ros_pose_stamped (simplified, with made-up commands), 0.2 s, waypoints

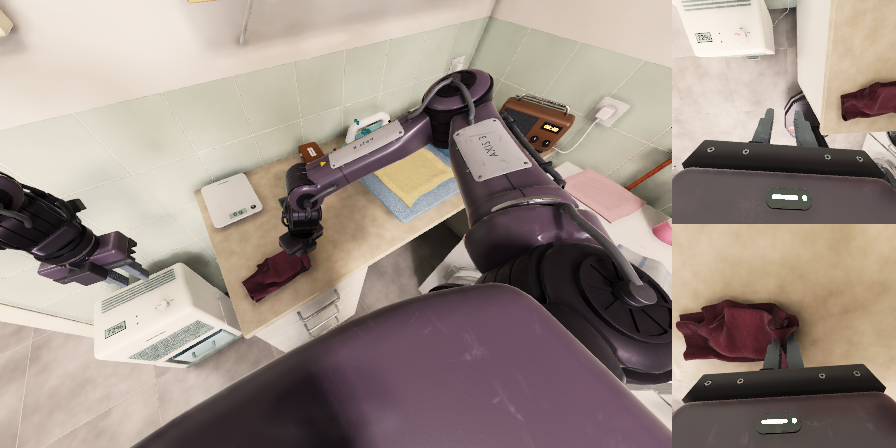R 451 -91 900, 15 11 -98, 23 -97 -7, 7. L 481 260 1041, 0 0 -100, -9 -100 0, 28. Base. Camera 120 -34 1495, 51 -27 -82, -47 -88 0
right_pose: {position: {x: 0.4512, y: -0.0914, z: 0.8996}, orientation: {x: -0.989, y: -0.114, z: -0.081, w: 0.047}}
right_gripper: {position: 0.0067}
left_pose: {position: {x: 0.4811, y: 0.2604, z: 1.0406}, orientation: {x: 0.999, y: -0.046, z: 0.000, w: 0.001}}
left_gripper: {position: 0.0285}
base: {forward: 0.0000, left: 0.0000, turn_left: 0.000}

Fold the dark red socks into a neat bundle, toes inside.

right_pose: {position: {x: 0.4501, y: -0.0622, z: 0.9330}, orientation: {x: -0.990, y: -0.115, z: -0.081, w: 0.028}}
right_gripper: {position: 0.0041}
left_pose: {position: {x: 0.4808, y: 0.2614, z: 1.0405}, orientation: {x: 0.999, y: -0.046, z: 0.000, w: 0.001}}
base: {forward: -0.0001, left: 0.0000, turn_left: 0.000}
